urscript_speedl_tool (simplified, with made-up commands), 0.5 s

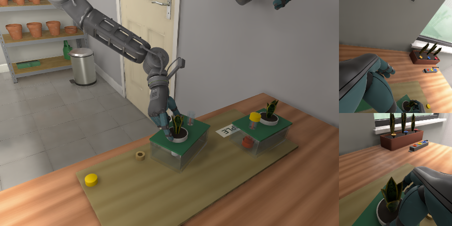R 36 426 582, 50 84 -21, -39 0 -92, 48, tips 15 4 125, 15 88 126, 6 45 63, -11 43 56. L 261 52 741, -79 57 -24, -46 -27 85, 96, tips 15 12 123, 21 -106 124, 4 -106 125, -13 -107 122. Camera 541, 2 54 84, 100 -4 0

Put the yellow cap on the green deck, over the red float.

right: speedl(in_tool([0.009, 0.000, -0.126, 0.00, 0.00, 0.00]), a=5)
right: rq_move(108)
right: set_thumb([0.000, -0.001, 0.000])
right: set_index([0.000, 0.006, 0.000])
right: set_middle([0.000, -0.001, 0.016])
right: set_ring([0.001, -0.004, 0.016])
left: speedl(in_tool([0.000, 0.000, 0.000, 0.00, 0.00, 0.00]), a=5)
left: rq_move(0)
left: set_thumb([0.000, 0.000, 0.000])
left: set_index([0.000, 0.000, 0.000])
left: set_middle([0.000, 0.000, 0.000])
left: set_ring([0.000, 0.000, 0.000])
